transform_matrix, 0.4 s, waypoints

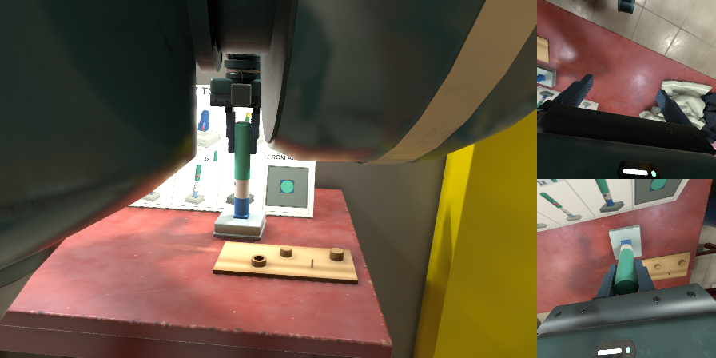R 575 -167 166, -1 1 -100, -11 -99 0, 29. L 399 196 294, 0 0 -100, 0 100 0, 110. Base. Camera -99 -166 301, 96 -7 -28, -6 -100 3
right matrix: 0.993 -0.114 -0.010 0.575 -0.114 -0.993 0.005 -0.167 -0.010 -0.004 -1.000 0.166; gripper: 0.029
left matrix: -1.000 0.001 0.001 0.399 0.001 1.000 0.000 0.196 -0.001 0.000 -1.000 0.294; gripper: 0.110
base: 0.000 0.000 0.000

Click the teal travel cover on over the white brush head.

right matrix: 0.993 -0.114 -0.007 0.575 -0.114 -0.993 -0.003 -0.167 -0.006 0.004 -1.000 0.166; gripper: 0.046
